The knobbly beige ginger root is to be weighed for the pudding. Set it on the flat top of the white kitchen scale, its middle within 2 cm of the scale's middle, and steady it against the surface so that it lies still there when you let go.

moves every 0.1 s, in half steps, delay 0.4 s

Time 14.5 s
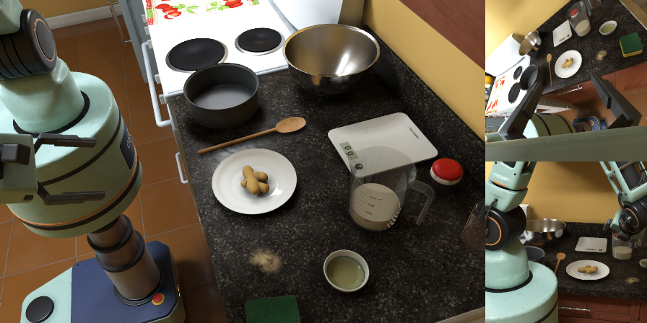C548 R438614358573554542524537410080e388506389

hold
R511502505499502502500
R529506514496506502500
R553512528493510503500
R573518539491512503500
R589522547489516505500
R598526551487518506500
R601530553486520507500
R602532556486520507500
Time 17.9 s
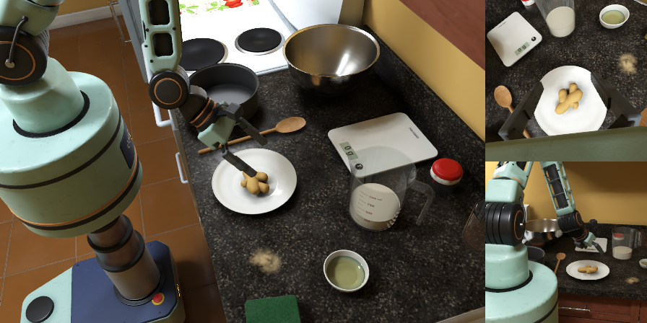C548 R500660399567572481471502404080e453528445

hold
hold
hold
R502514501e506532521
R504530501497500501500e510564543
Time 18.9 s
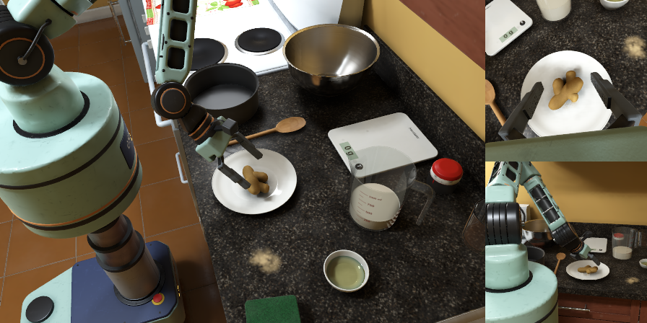C548 R497672401566572478468500405080e462557476

R507522497500500500460e492568530
R504512498500500500460e493542522
R501506498500500500460e496524509
Re497510508
R500500500500500500460
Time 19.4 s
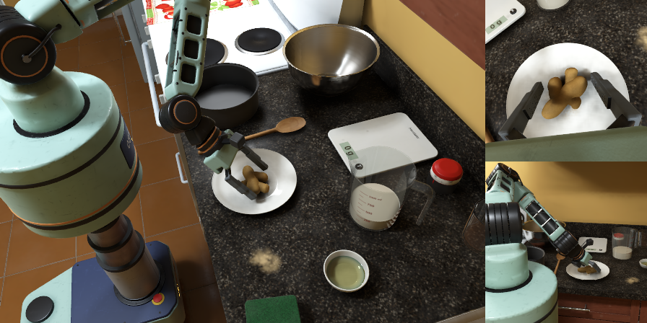C548 R499682401566572477468499405080e463581489

R500500500500500500490
R500500500500500500490
R498500499500500500490
hold
hold
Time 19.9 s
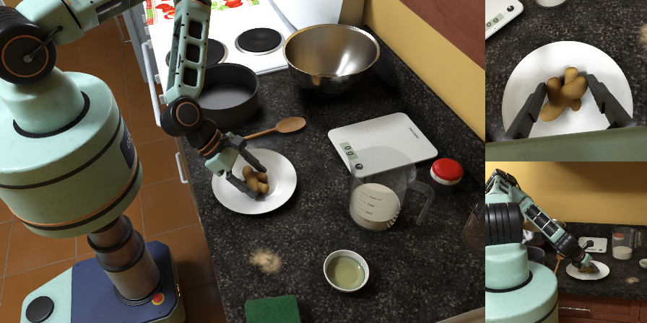C548 R499683400566572477468499405065e462587492

hold
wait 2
R503474502
R508448503
R520428506
R524430507
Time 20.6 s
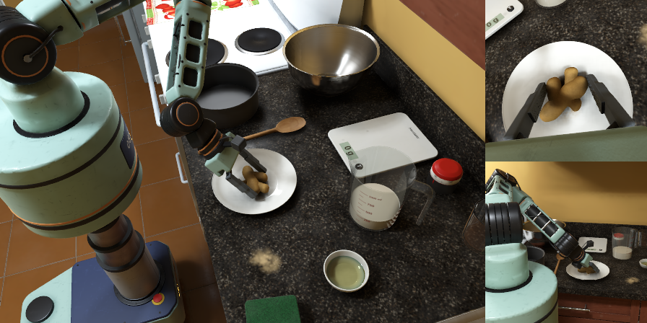C548 R499683400566572477468499405065e462587492

R522452507e482450502
hold
hold
R500498500
hold
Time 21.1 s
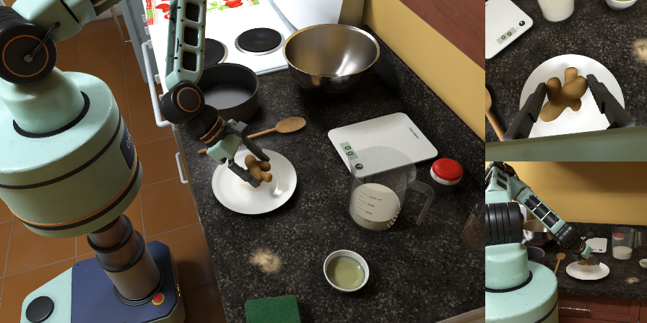C548 R502673401566572477468499405065e459575492

R503498499
R522492507500498500500
R548484515501496498500
R574478526499492497500
R594476532499490497500e494474494
R608478536498488499500e498478492
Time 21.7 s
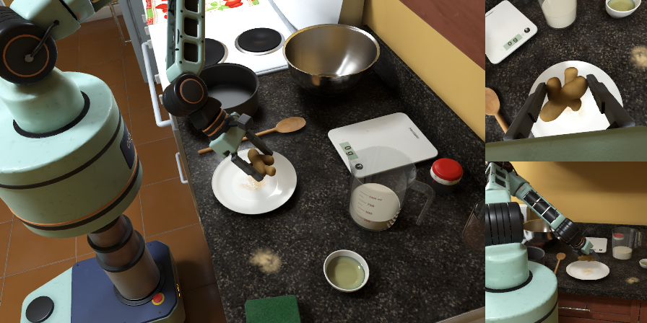C548 R504670402566572477468499405065e458572492

R617480537500488500500e504482486
R621484538499490497500
R620486540499490497500
R620492540499488497500
R620496540501488498500e526506469
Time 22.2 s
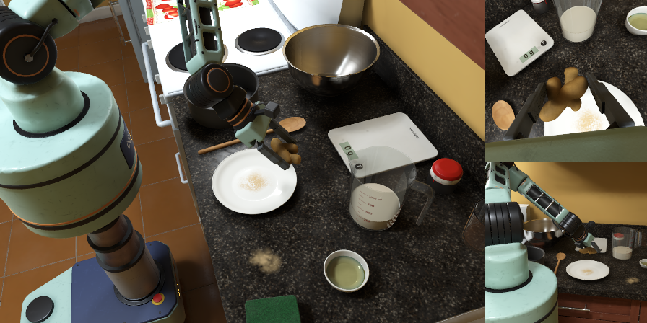C548 R520666407568571481474499403065e457567491

R621502538501488498500
R619508541499488497500
R618518540499488497500
R611530538499488497500e538546461
R591546530e537558467
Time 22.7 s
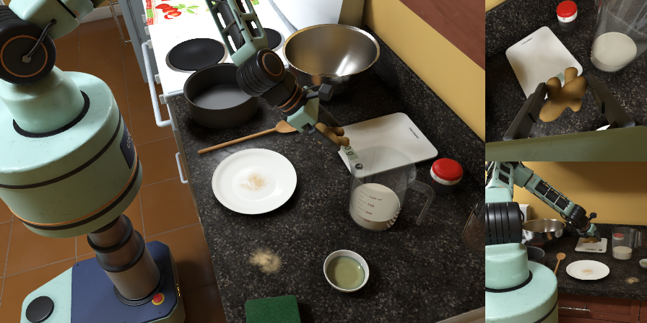C548 R548664416570570487482499402065e461566485

R565558522e529564478
R534560513e522562488
R514552504e514554497
R503538502
R500524500
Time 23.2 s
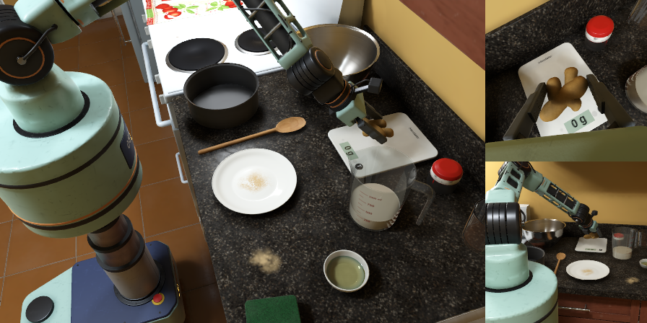C548 R574669424572569493491499400065e469573476

hold
hold
hold
R498502499
hold
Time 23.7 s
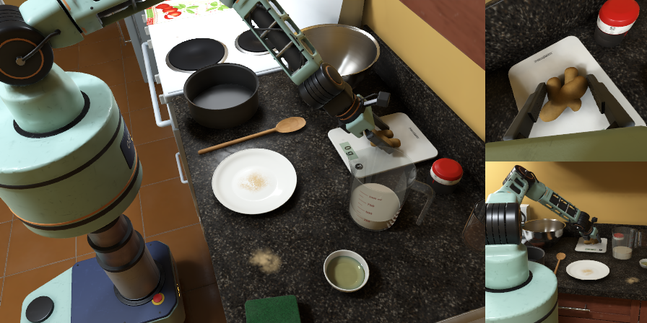C548 R579680426572569493491499400065e472584475

hold
R498502499500500500514
hold
hold
R500500500
